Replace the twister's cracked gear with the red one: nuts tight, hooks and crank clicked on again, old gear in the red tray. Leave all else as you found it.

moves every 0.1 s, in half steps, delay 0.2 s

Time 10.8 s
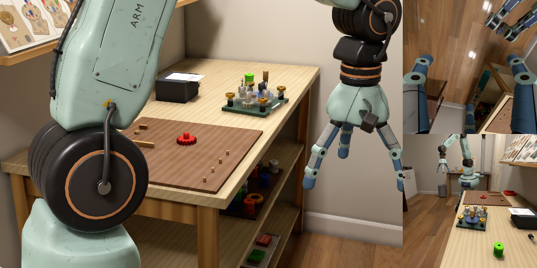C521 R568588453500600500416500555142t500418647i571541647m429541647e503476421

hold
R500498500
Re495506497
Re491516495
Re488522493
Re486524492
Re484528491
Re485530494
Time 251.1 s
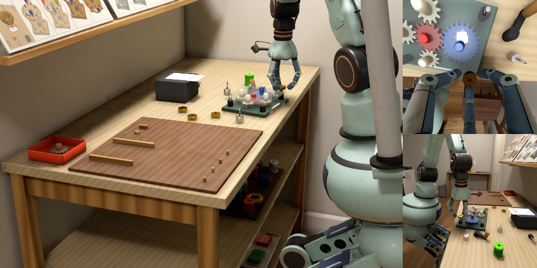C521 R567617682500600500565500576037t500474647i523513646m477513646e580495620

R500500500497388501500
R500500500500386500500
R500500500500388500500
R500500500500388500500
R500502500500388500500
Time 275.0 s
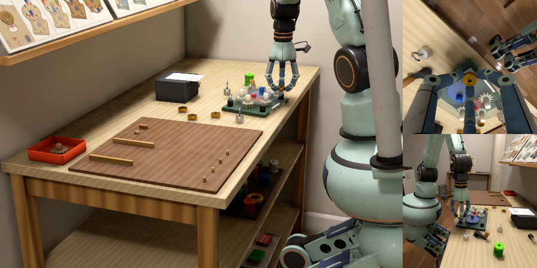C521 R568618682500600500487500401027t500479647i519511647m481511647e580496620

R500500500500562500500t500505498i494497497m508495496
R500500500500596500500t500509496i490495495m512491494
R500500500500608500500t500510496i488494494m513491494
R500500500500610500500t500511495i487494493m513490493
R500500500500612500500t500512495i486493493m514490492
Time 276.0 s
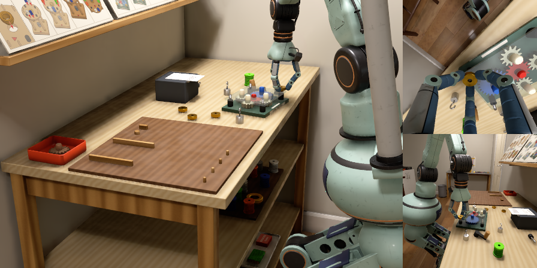C521 R567619682500600500402500519024t500480646i517510646m483510647e580496621

R500500500500612500500
R502500501500612500500
R502500501500610500500
R500500500500610500500
R500500500500610500500
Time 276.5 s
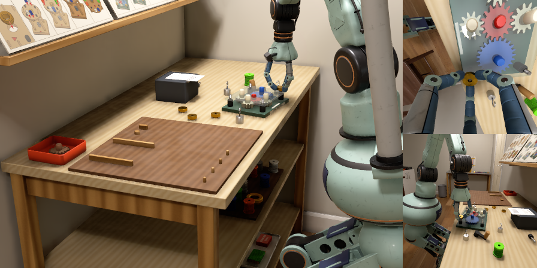C521 R568619682500600500470500595024t500480646i518510646m483510647e580496621

R500500500500612500500
R500500500502612501500t500508496i489497495m509491495
R500500500503610499500m508490495
R500500500501612498500t500509496i487498495m508488495
R500500500500612500500t500511496i484499494m509485494
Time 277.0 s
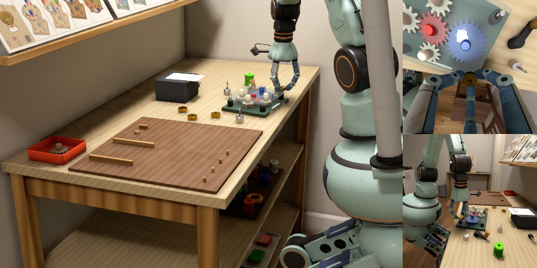C521 R568619682500600500569500573025t500480646i519508646m484512647e580496621

R500500500500612500500t500509496i486501495m507486494
R502500501500612500500t500511496i484501494m508485494
R500500500500612500500t500512495i482501493m509482492
R498500499503606499500t500513494i484499493
R500500500501566498500m511483492
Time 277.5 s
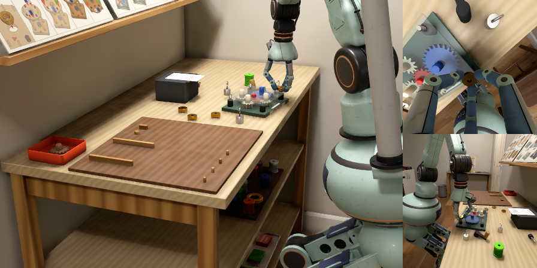C521 R568619682500600500597500476024t500479647i517508646m484512647e580496621

R500500500500524500500i482500493m511481491
hold
Ri485498494m510480491
Rt500510496i489497496m510488494
Rt500503499i496499499m503495499
Rt500499500i501500500m499500500
Rt500497500i502501500m496500500
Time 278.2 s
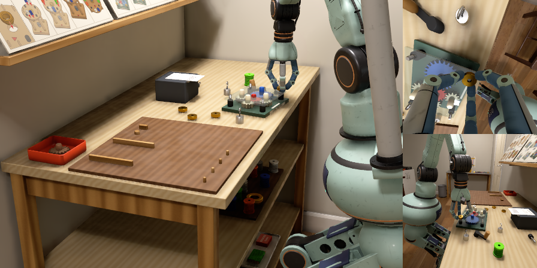C521 R568619682500600500580500440024t500480646i516510645m484513647e580496621

R498498499500500500500t500495500i504503500m495501500
R498484499t500493500i506504500m492501499
R496470495500492500500t500495500i506504500m494500499
R481466485500466500500t500498500i503502501m496499500
R461470475500436500500
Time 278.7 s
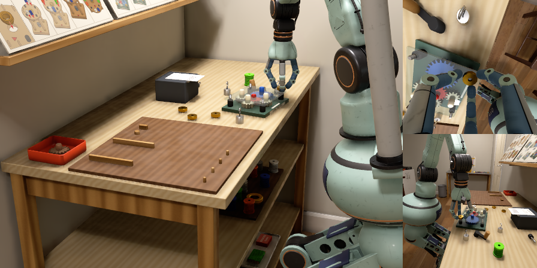C521 R567617682500600500580500440034t500474647i521512646m480515647e580495620

R447480467498412499500
R443488462498400499500
R441494461497396501500
R440496459497394501500
R441500461499394502500
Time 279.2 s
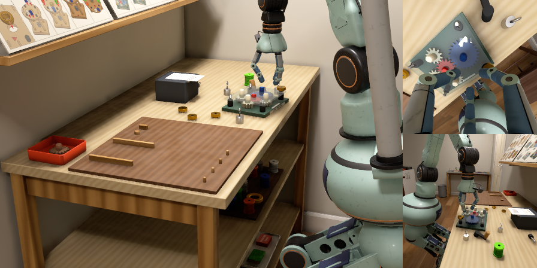C521 R557610675501600500600499500040t500472647i524514647m476515647e580493612

R441502461499394502500
R441504461497396501500
R441506461497394501500
R441510461499394502500
R441510461499396502500
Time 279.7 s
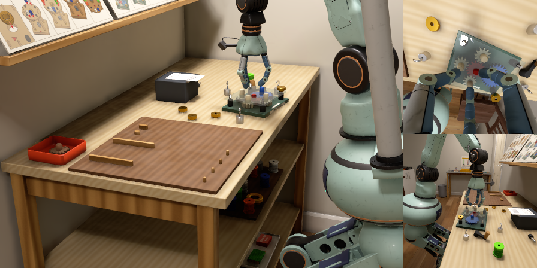C521 R540610664501600500552499585040t500472647i524514647m476514647e576493608

R441512461497394501500
R443514462497394501500
R445520463499396502500
R447524464499400502500
R459528471500428500500
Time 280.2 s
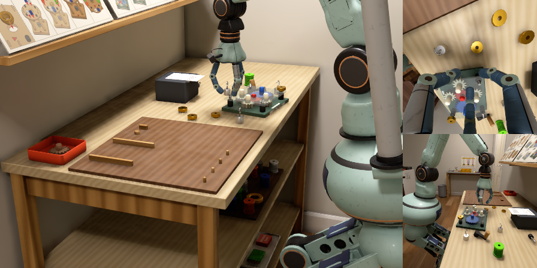C521 R524613653501600500454500589040t500472647i524514647m476514647e571495607

R473528483500462500500
R489518492499484502500
R497506496
R500500500
hold
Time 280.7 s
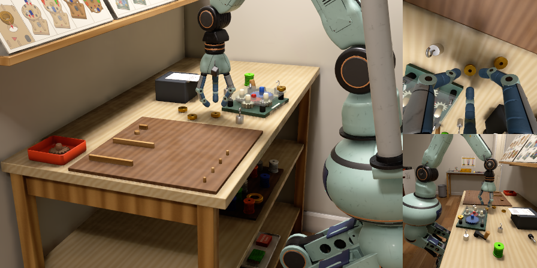C521 R514620647501600500413500550040t500472647i524514647m476514647e564498608

hold
hold
R502520501
R502540501
R500544500
R500534500
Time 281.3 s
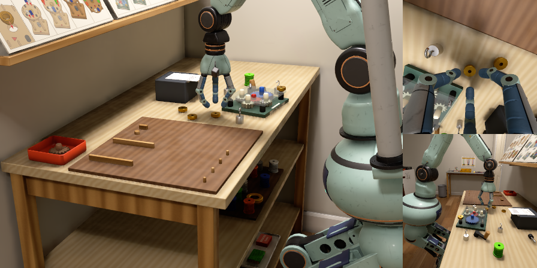C521 R514622647500600500413500550040t500472647i524514647m476514647e563499609

R501520498
hold
R500500500
hold
Rt500505500i495497500m505497500
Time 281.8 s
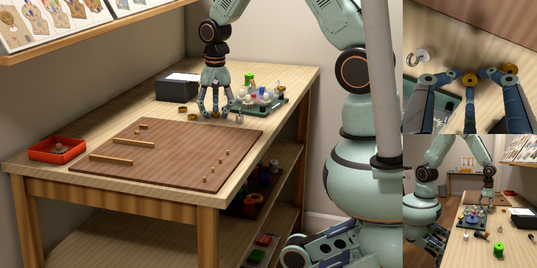C521 R514629647500600500413500550040t500472647i524514647m476514647e560502612

hold
Rt500505500i495497500m505497500
Rt500505500i495497500m505497500
Rt500505500i495497500m505497500
Rt500501500i499499500m505497500
Rt500503499i495497498m504497498
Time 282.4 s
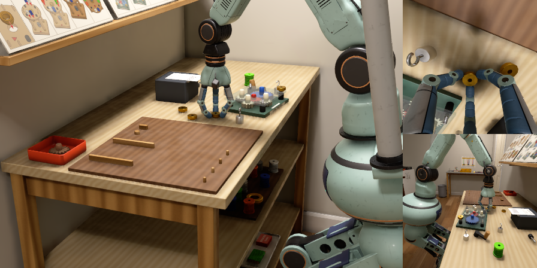C521 R514629647500600500413500550028t500478647i519511647m481511647e560502612

Rt500507497i490494495m509495495
R500498500500498500500t500509496i488493494m510494494
R503484499500494500500
R506468501500484500500
R520462502500454500500
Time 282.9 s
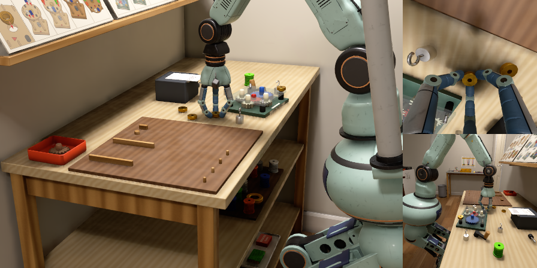C521 R514629647500600500413500549024t500479647i518510647m483510647e560502612

R532464504498422499500
R541470504498408499500
R545476506500406500500t500509496i487493493m511493494
R547480505500408500500t500511496i486492493m513493494
R550484504501406498500t500511495i486491492m513492493
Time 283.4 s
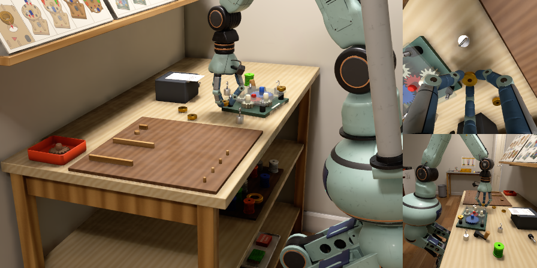C521 R522619648500600500400500490024t500480647i517510647m483510646e567496608

R549486506501406498500
R547488505500406500500
R547490505498408499500i486492493
R550490504499406497500
R550490504501408498500
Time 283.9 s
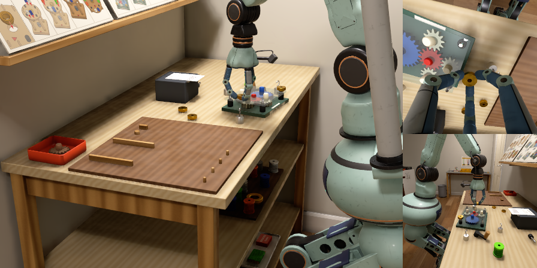C521 R535615649499600500445499417024t500480646i517510647m483510646e576492604

R547492505500412500500
R545492506500430500500
R538494505501452498500
R522498501501474498500
hold
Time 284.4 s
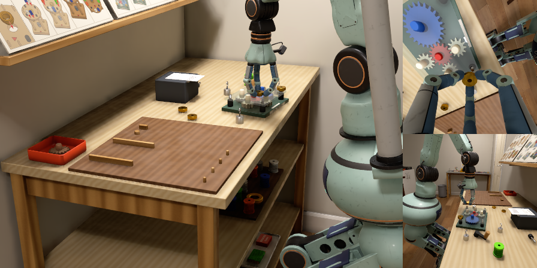C521 R548613650500600500518500402024t500480646i517510647m483510646e582489600

R500500500
hold
R500502500
R500510500
R500520500
R500520500
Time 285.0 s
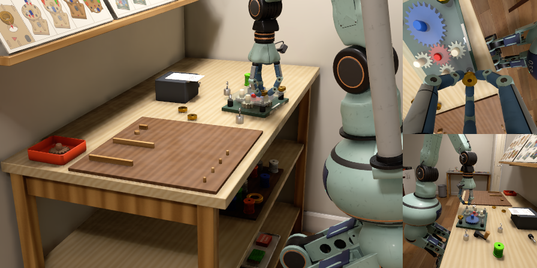C521 R550613650500600500525500403024t500480646i517510647m483510646e583489599

R500516500
R500510500
Rt500508497i491494496m510495496
Ri490493495m511495495
Ri491493496m510495496
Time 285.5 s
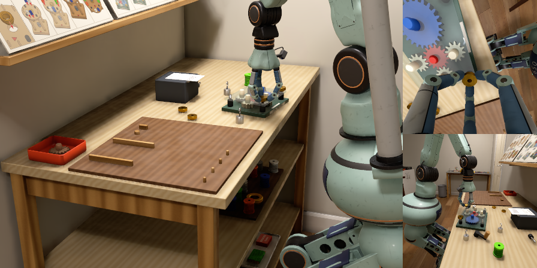C521 R550618650500600500525500403024t500480646i517510646m483510646e580490602

R500500500500506500500t500510496i489492494m512494494
R500500500500532500500t500511495i487491493m513493493
R500500500500564500500t500510496i488492494m512493494
R500500500500588500500t500508497i490494495m509494496
R502500501500602500500i489494495
R502500501500610500500t500510496i488493494m511493495
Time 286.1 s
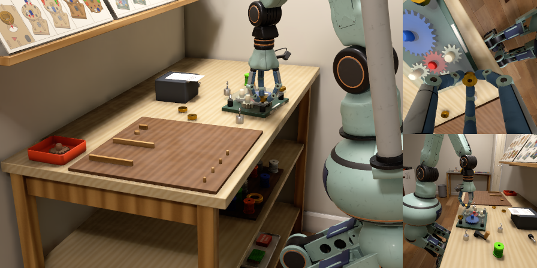C521 R550618650500600500500500400024t500480646i518509647m483511646e581490602

R500500500500610500500i486492493m513491493
R500500500500608500500t500511495
R500500500500608500500
R500500500500608500500
R500500500500608500500
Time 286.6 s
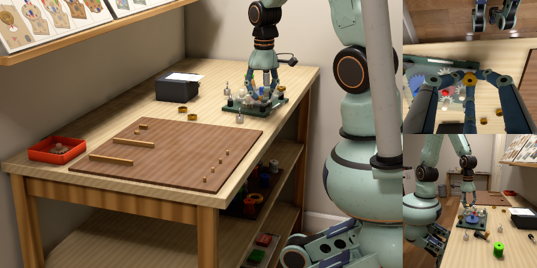C521 R550618650500600500415500448024t500480646i517510647m483510646e580490602

R500500500500610500500
R500500500500610500500
R500500500500610500500
R500500500500608500500
R500500500500608500500
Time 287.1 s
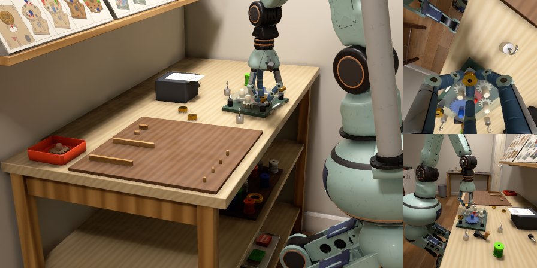C521 R550618650500600500412500547024t500480646i517510647m483510646e580490602

R500500500500610500500
R500500500500610500500
R500498500501610498500
R500498500501608498500i485493492
R500500500500608500500
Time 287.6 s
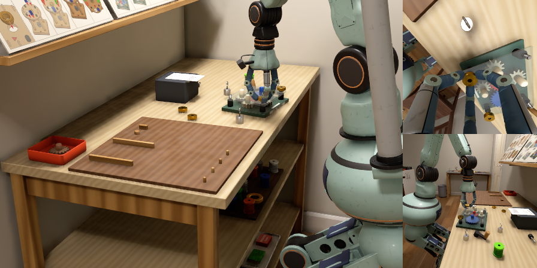C521 R550618650500600500496500600024t500480646i517510647m483510646e580490602

R500500500502610501500
R500498500502610501500
R500498500500608500500
R500500500500610500500
R500498500501608498500
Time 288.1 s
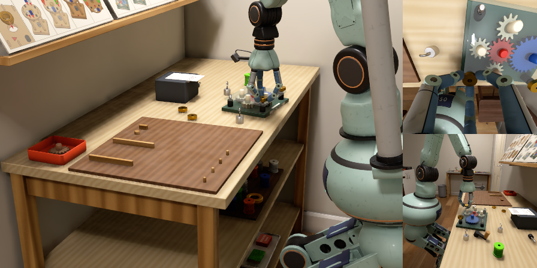C521 R550618650500600500584500555024t500480646i517510647m483510646e581490602

R500498500501610498500
R500500500500608500500
R500498500500600500500
R500498500500562500500
R500498500500524500500
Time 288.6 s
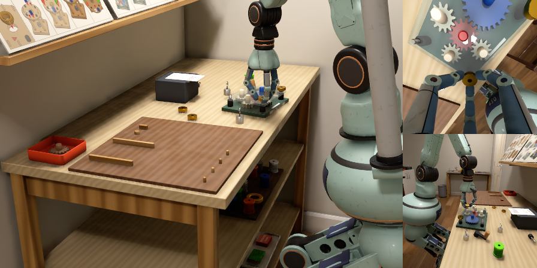C521 R550618650500600500589500455024t500480646i517510646m483510646e580490602

hold
hold
Rt500508496i489494495m510493495
R500498500500496500500t500503499i496498499m503498499
R500498500500486500500t500499500i501501500m499501500
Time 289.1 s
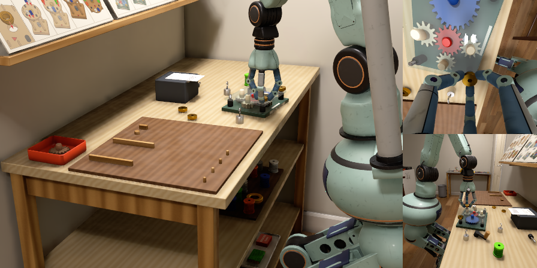C521 R550618650500600499573500431024t500480646i517510646m483510646e580490602

R500500500500470500500t500497500i503502500m497502500
R500500500500436500500t500495500i504502500m496502500
R500500500500404500500t500495500i505502500m496503500
R500500500500390500500t500497500m497502500
R500500500500390500500
